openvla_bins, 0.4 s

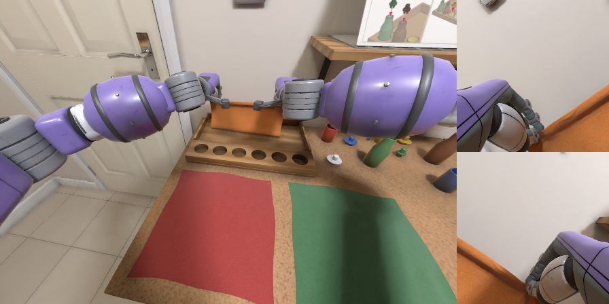R 159 -155 524, 9 25 96, 13 -96 23, 0, tips 14 47 122, 18 56 126, 4 54 124, -12 50 122. L -43 -178 550, 9 24 97, -14 96 -22, 0, tips 15 -48 121, 24 -54 125, 5 -56 124, -12 -51 122. Base. Head 8 42. Camera 362, 0 -74 -67

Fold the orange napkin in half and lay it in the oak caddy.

129 122 136 133 128 128 0 128 128 128 128 128 128 128 128 128 128 128 128 129 122 136 131 128 128 0 128 128 128 128 128 128 128 128 128 128 128 128 128 128 128 128 128
